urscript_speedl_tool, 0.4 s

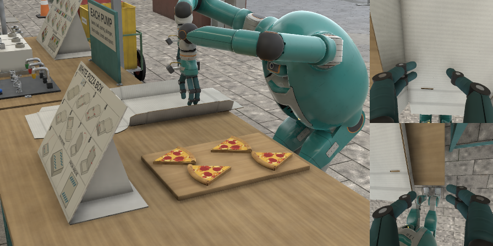R 9 575 2041, 7 98 -21, -40 22 89, 59, tips 0 -39 146, 12 38 147, -12 37 147. L 10 602 1745, -1 100 0, -41 0 91, 59, tips 0 39 146, 12 -37 147, -12 -37 147. Base. Camera 647, 0 37 93, 100 0 0

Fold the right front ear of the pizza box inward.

speedl(in_tool([-0.003, 0.008, 0.021, 0.00, 0.00, 0.00]), a=5) # right
rq_move(136) # right
set_thumb([0.000, 0.000, 0.000]) # right
set_index([0.000, 0.000, 0.000]) # right
set_middle([0.000, 0.000, 0.000]) # right
speedl(in_tool([0.008, 0.006, 0.032, 0.00, 0.00, 0.02]), a=5) # left
rq_move(136) # left
set_thumb([0.000, 0.000, 0.000]) # left
set_index([0.000, 0.000, 0.000]) # left
set_middle([0.000, 0.000, 0.000]) # left
set_base([0.000, 0.000, 0.000])
